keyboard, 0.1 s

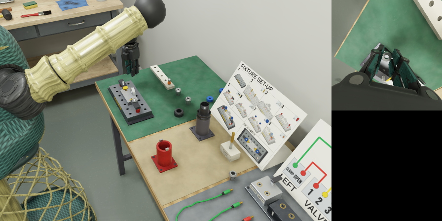R -183 945 1415, 0 100 0, 79 0 -61, 23. Camera 1894, 0 66 75, 100 0 0

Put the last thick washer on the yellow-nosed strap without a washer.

> a8 r5 s15 q4 x23
